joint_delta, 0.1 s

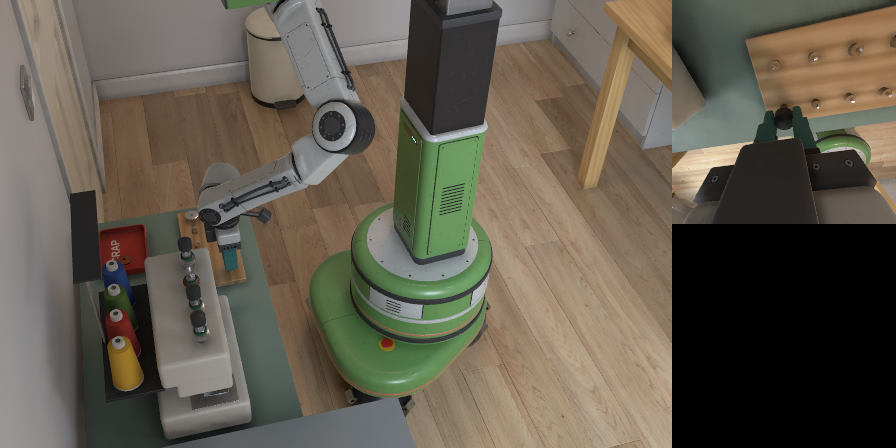R joints -103 62 138 102 -44 -57 -21, 500 163 771, 0 0 -100, -8 -100 0, 26. Torso joints 595. Base. Camera 709 1486 2128, -24 -69 -69, -94 33 0

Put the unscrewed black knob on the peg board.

R501499500499500501501474
